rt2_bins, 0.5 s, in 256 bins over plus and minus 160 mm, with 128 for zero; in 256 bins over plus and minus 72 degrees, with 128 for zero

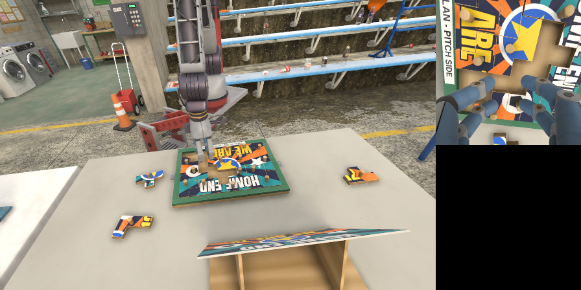R 492 -359 880, 0 -2 -100, 76 -65 1, 33, tips 18 -25 146, 18 25 147, -18 23 146, -18 -23 146. Base. Camera 872 -768 1335, -48 63 -61, 83 55 -8

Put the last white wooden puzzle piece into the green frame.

0 64 65 128 129 128 131 186 128 128 128 128 128 128 128 128 128 128 127 129 128 128 128
